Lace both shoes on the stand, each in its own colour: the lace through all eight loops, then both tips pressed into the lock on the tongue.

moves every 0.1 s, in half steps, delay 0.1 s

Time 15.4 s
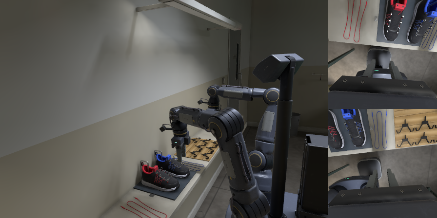C513 R567609573495600504550499587020e640556538 L516621499504599510544490589033e550555424

R415516441502504506500 L469504463509496496500
R415516441502504506500 L472504464509496496500
R416518443503502507500 L472504464507496497500
R417520444503502507500 L470504465507498497500
R414522441502504506500 L470504465509498496500
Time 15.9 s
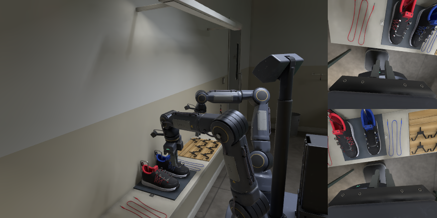C513 R543614557491599507552499585016e627558550 L508622490507598518540481590013e551555418

R414522443502504506500 L472506464509496496500
R417522444505502507500 L472506466510496498500
R417524444505502507500 L473506468512496497500
R414526443503504507500e407526501 L472508466511496495500
R416528447503504507500e410528493 L474508465509496496500
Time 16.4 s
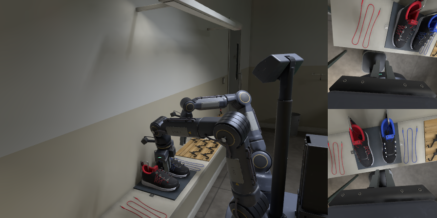C513 R519620542487599510555498584016e603562555 L499624481510596527537471588013e551556413

R416530447503504507500e412528483 L475510467511494495500
R419532448503504507500 L477510471511494495500
R417534449506502508500 L477510471511496495500
R418536452506502508500 L477512473513496494500
R416540451504504509500 L477514473513494494500
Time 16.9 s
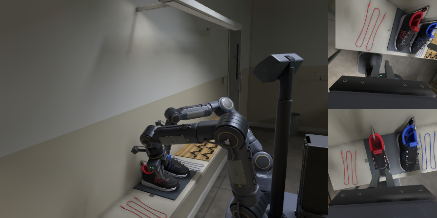C513 R496629528481597515558499581016e579570550 L491627472513592537531461586013e550556412

R420544456504506509500 L480514474513494494500
R421548458507504510500 L483516477515494495500
R422552460507504510500 L484518479517494495500
R424558465507506510500 L488520481517494493500
R426564469507506510500e441566449 L491524484518494492500
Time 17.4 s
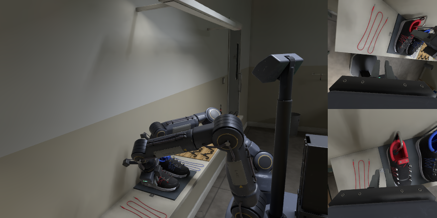C513 R473642515475595521562499579016e559582536 L485632465515585551524447581013e547557412

R433570477505504511500 L495526489518492492500
R440576482504504509500 L499528494518492492500
R451576493 L504528500518492492500
R463568501502500504500 L508526503517492493500
R478550505 L511518506513494494500
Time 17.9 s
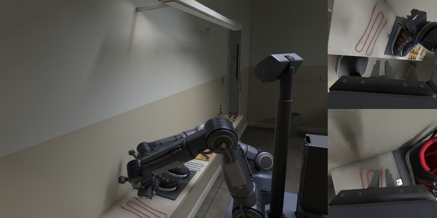C513 R455662509470592526565500576016e545600523 L484639463518573566514432572013e542559412

R491528504 L509510505508498499500
R497512503 L506504504504500500500
hold
hold
hold
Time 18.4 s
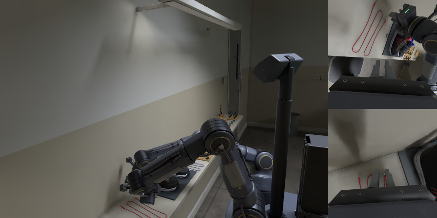C513 R451670510469591526565500576016e543606521 L485643464518568571510427567013e540560412

hold
hold
R505496502 L505496502
hold
R505496502
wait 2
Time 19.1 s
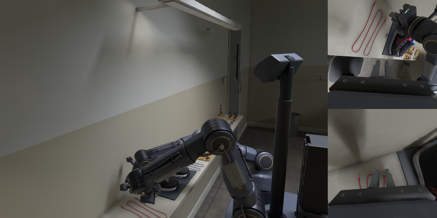C513 R452669510469591526565500576016e543605522 L485642464518568571510427567013e540560412

R505512502
R508526503
R506532504
R505528502
R504522500
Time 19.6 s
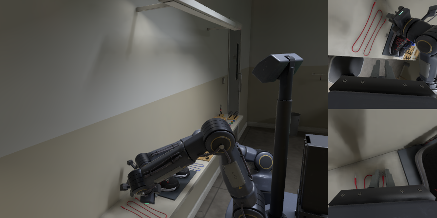C513 R452675510469591526565500576016e543606523 L485642464518568571510427567013e540560412

R503512501
hold
R503500501
R503500501500500500484
hold
hold
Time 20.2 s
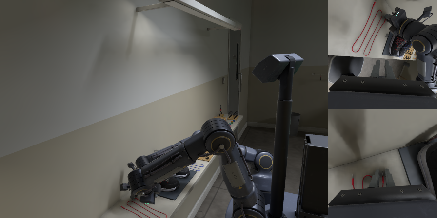C513 R453678510469591526565500576016e542607523 L485642464518568571510427567013e540560412

hold
hold
hold
R504488500
R511468500
R524450500493498503500e519460533 L504498500
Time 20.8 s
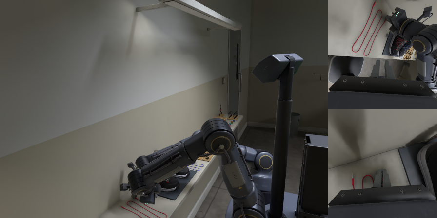C513 R453677510469591527565500576002e542607523 L485642464518568571510427567013e540560412

R540446498478498505500
R553448501468498507500
R563452499465498509500
R568460497465498509500 L505498507
R571464498465498509500 L507496517
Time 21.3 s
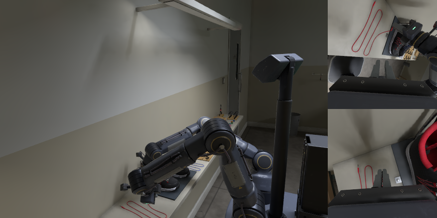C513 R463664510463593508563519575002e553591540 L485642464518568571510427567013e541560412

R566470497466498508500 L516496541
R563474499470498506500 L528496575
R559478501471498508500e558488564 L537496595
R561478500469498509500 L540498603
R563482503466498508500 L540504598
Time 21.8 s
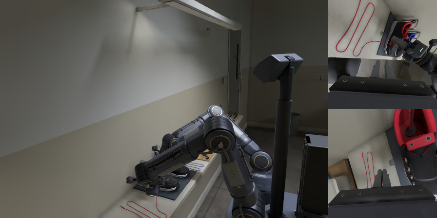C513 R480656509456587480559545567002e571582559 L490642478518568571510427567013e542559414

R561484504465496509500 L539510590
R552488504466496508500 L534516574
R539492505471498508500 L529518557
R528494503475498507500 L523518538
R514496503483498505500 L513512520
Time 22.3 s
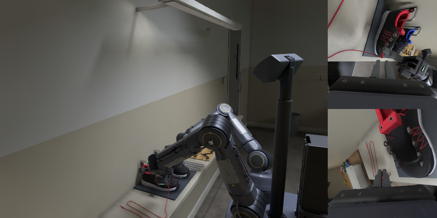C513 R495653510450573455553568551002e588584576 L500645501518568571510427568013e539559419

R507498501490500502500 L506506508
hold
R502500499500500500500 L504500498
hold
hold
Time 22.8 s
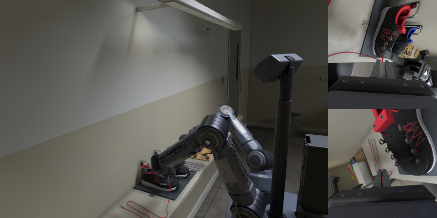C513 R497652511448568448551573545002e590588581 L502647504518568571510427568013e538560421

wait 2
R501500497 L501500497
hold
R501500497
L502498499
hold
L501500502
L503506507
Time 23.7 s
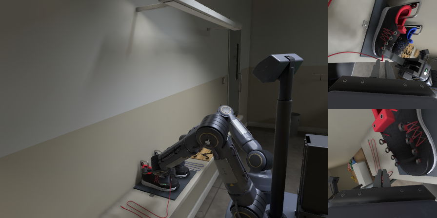C513 R496653510448568448551573545002e590588580 L501647503518568571510427568013e538560421

L506512515
L509514516500502500500
L510512513
L508508508
L506504504
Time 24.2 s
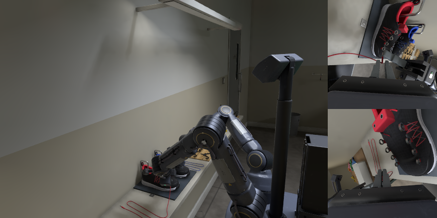C513 R496653510448568448551573545002e590588580 L503651507518568571511427567013e536561423

hold
hold
L500498500500500500487
hold
hold
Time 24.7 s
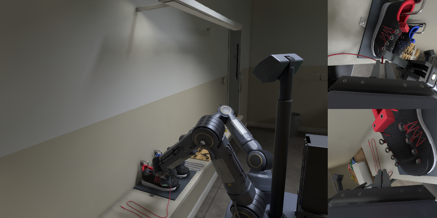C513 R497653510448568448551573545002e590588580 L503651507518568571511427567013e536561424

hold
R502500499500500500510
hold
hold
hold
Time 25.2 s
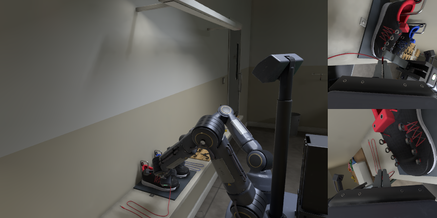C513 R496653510448568448551573545002e590588580 L503651507518568571511427568004e535561424

hold
hold
R503496501
R503490512
R504482524503498501500 L501500497501502502500
R507484527510488502500 L499502498502510510500
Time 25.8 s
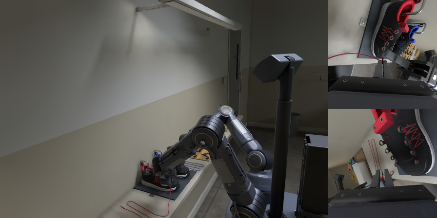C513 R497652512448568448551573545012e591589581 L503651507518568571511427567004e535561424

R510488524517476504500e505520517 L497504499504518520500
R511492521521472504500e499520513 L496506500505522526500
R513492520524472505500 L496506500505524526500
R514492518524472505500 L495506498505524526500
R512494517522472506500 L496506500504522524500
